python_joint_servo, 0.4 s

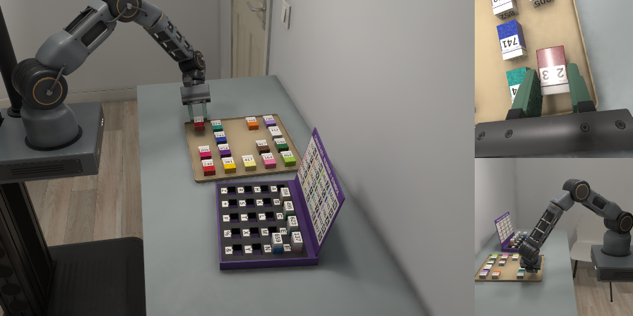R joints -30 51 92 -40 67 -28, 492 124 56, 2 -68 -74, -100 6 -8, 33. Torso joints 525. Base. Camera 383 -1138 804, 15 79 -59, 98 -18 2
arm.servo_j([-0.530, 0.884, 1.607, -0.699, 1.173, -0.496])
arm.gripper.move(0.033)
torso.move(0.525)
base.move(0.000, 0.000, 0.000)

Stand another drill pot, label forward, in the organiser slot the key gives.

arm.servo_j([-0.339, 0.719, 1.789, -0.720, 0.931, -0.352])
arm.gripper.move(0.029)
